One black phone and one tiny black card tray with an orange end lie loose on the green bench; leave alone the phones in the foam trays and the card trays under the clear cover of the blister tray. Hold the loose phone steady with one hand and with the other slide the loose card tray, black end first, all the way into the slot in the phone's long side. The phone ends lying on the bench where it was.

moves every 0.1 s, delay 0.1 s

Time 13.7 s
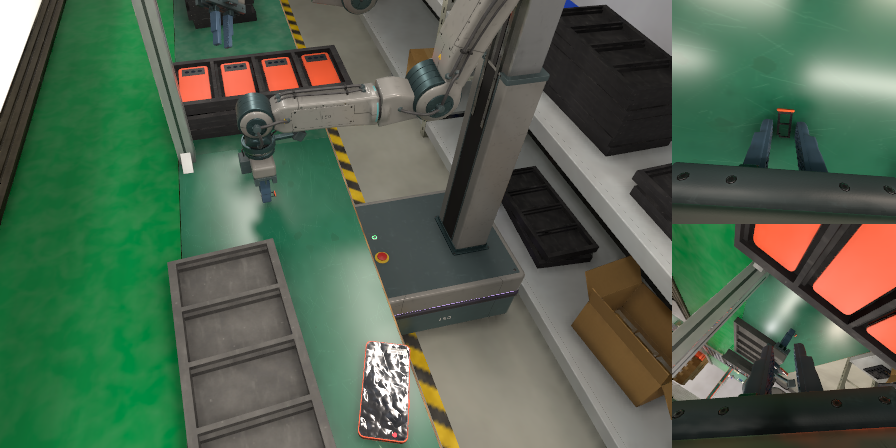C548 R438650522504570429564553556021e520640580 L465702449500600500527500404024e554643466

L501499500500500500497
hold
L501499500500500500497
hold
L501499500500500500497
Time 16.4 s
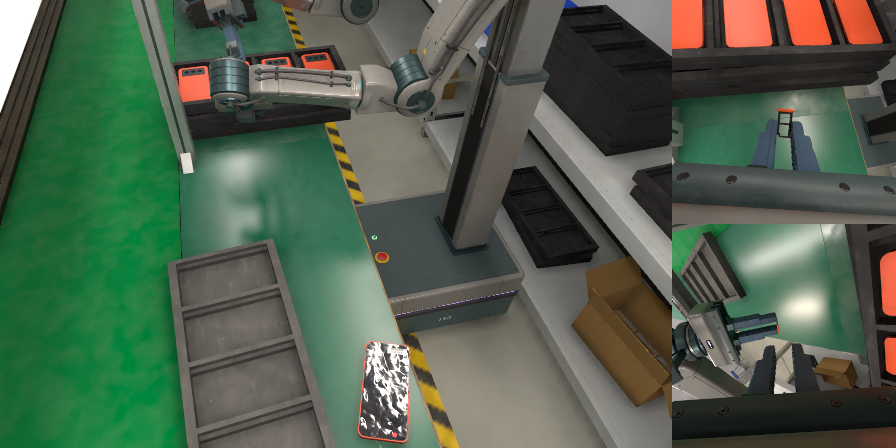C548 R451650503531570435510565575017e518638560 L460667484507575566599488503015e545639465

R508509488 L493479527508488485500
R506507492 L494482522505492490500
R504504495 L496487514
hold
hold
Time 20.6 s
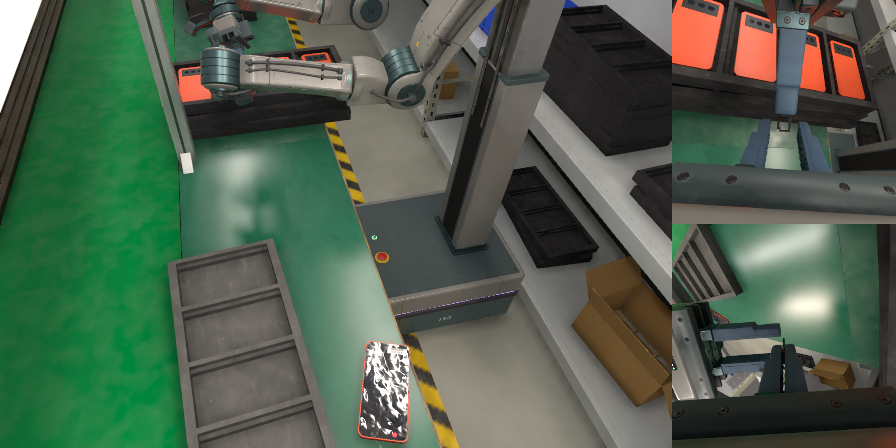C548 R456657495532569435507566575002e524638553 L457661491509567573595472514028e540637468

L519508446494512518507
L524507437491517523500
L527505432489521525514
R501499500 L529503431487524526500
L530500432486526525521
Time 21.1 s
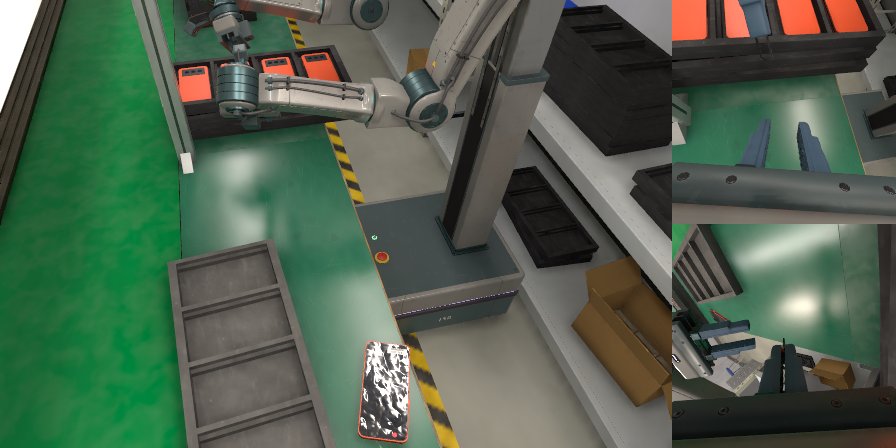C548 R456657495532569436507566575002e524638553 L465664468503576565600499497039e549641454

L530498433485528524500
R500498501 L531497435484530522507
R499497502499502499500 L530496437484531521500
R497496503499505498500 L531497439484532519507
R495494505498507498500 L530498441484533517500
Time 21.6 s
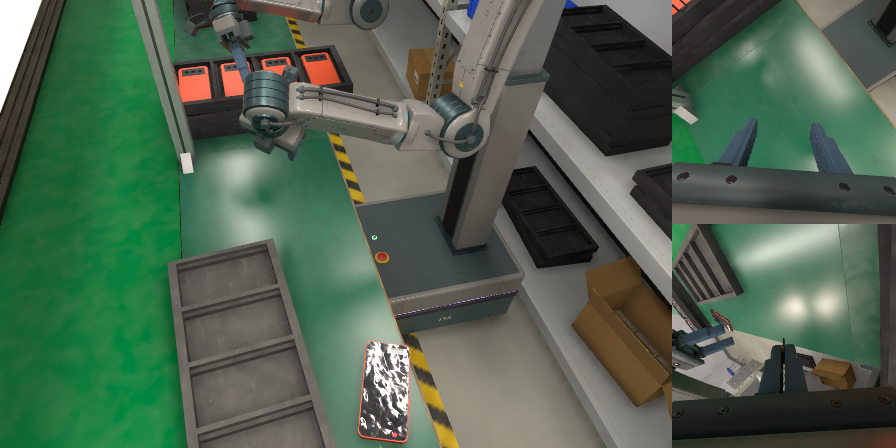C548 R455657495532569435508566575002e524638553 L476663444499587549589524461056e561642436

R494493506498509497500 L530499442484534515506
R493492507498510497500 L529501443484535514500
R492492507497511496500 L529503444484536512507
R491491508497512496500 L529506446484537511500
R491491507497511496500 L528509447484537509507
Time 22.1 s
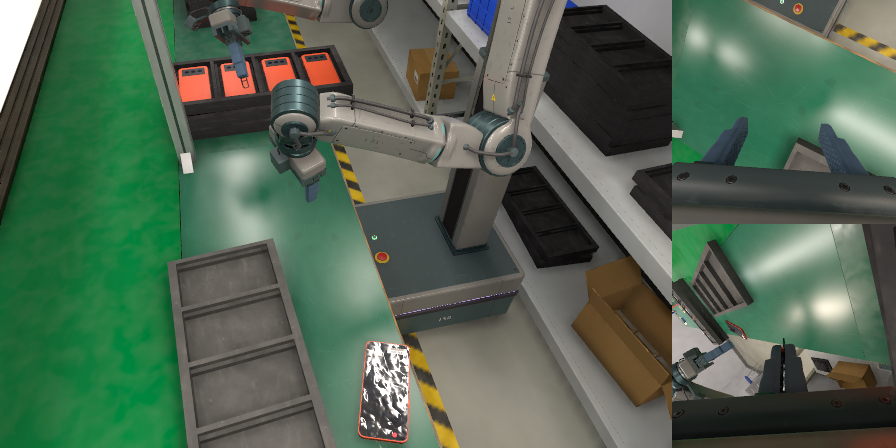C548 R452655497526566430520568571002e524639557 L488664419497596528551526418076e574638419

R492492507497510496500 L528512448484538507500
R494494506497508497500 L527514449484538506507
R496495505498506498500 L527516449484539504500
R497496504499504498500 L526517450485539503507
L526518451485539501500
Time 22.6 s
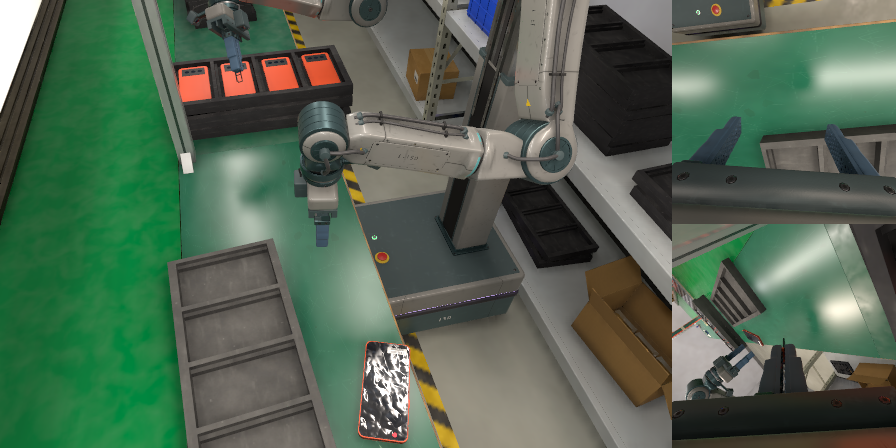C548 R450653499521563425531569566002e524640561 L498669400497599510505511401090e587632407

L525517452485539500507
L525516453485540499500
L524513454486540497500
L524511455486540496500
L523508455486540495500
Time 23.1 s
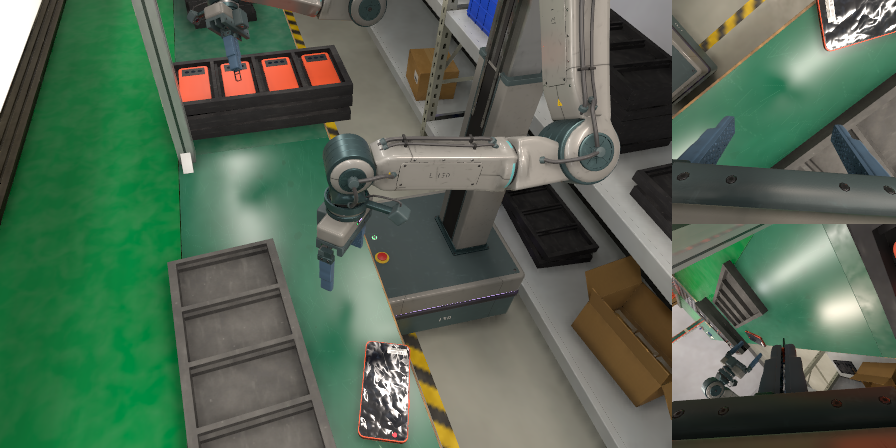C548 R449652500520562424533568565002e523640562 L509677379498599490448490415104e598626399

L522506456486540494500
L521504456486540492500
L520503457486540491500
L520502458486540490500
L519501458487540489500
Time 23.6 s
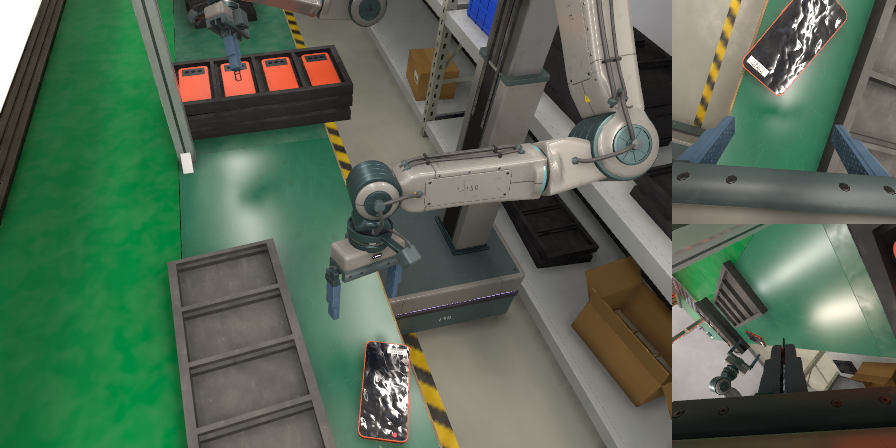C548 R449652500520562424533568565002e523640562 L516680363497597475413485452104e607619393

L518502460488537488500
L515502464489533489500
L512504471491527491500
L508506477493520493500
L506506485495513495500
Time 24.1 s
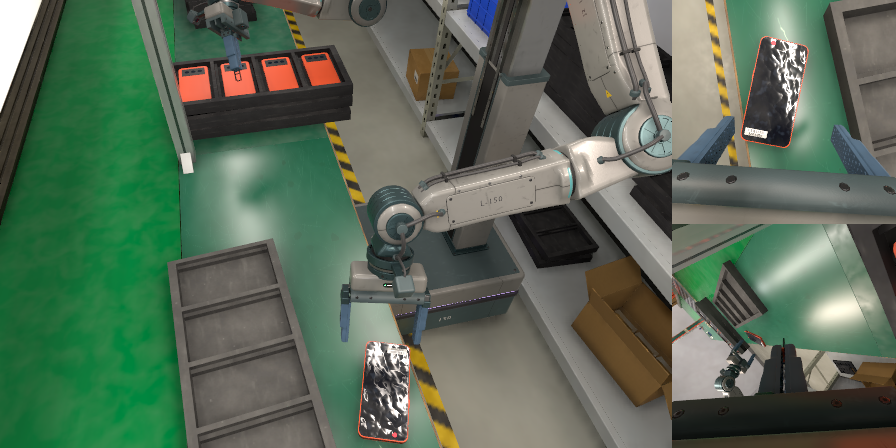C548 R449652500520562424533568565002e523640562 L523682346495592460400496504104e612612388

R501499501 L504504492
L502501497
hold
hold
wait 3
L500498502
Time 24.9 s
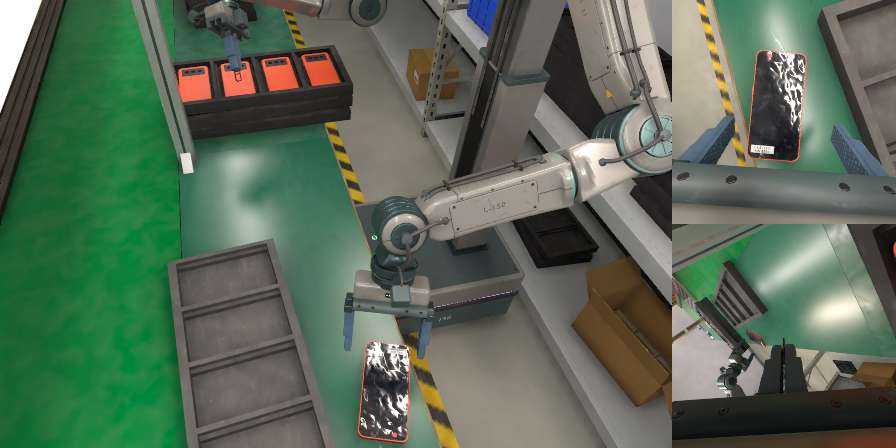C548 R449652500520562424533568565002e523640562 L524684343495591458401500512104e612612388

R501499502
hold
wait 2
L502504500500500500497
L504511499
L506521497
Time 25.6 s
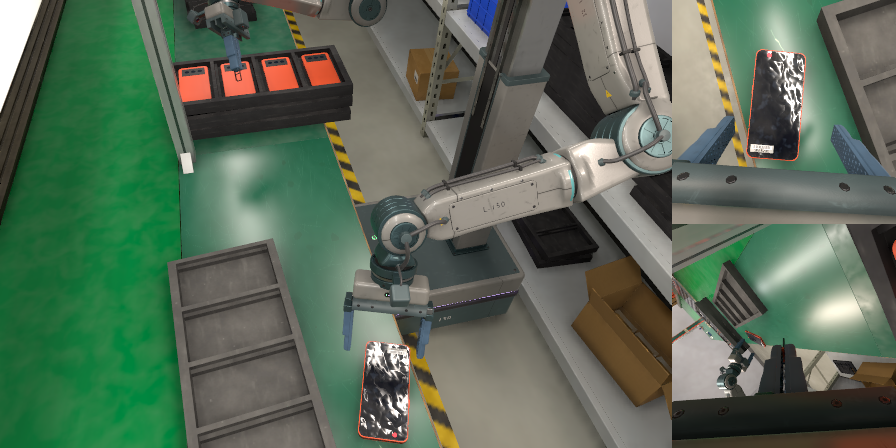C548 R449652500520562424533568565002e524640562 L524683343495591458401500512104e612613389

L508529496
L506534492500501501495
L504534491
L502527491
L501518494500500500500
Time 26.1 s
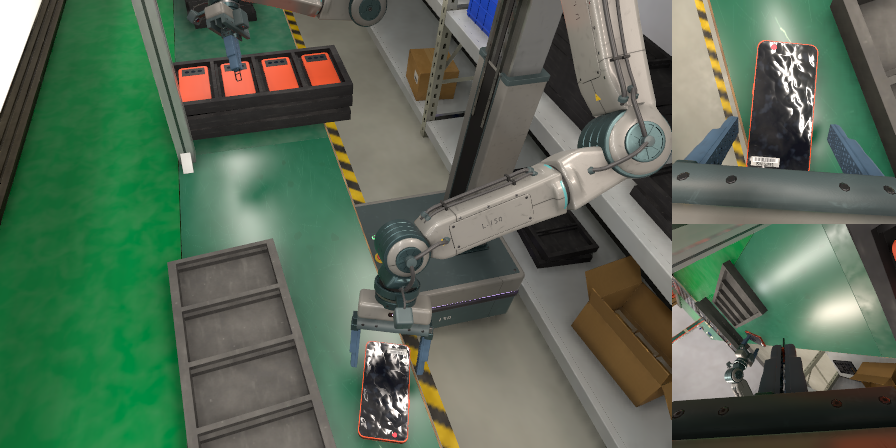C548 R449652500520562424533568565002e524640562 L526695341494591458401500513096e610618393

L501509496
hold
hold
L501499501500500500460
L501498501500500500460
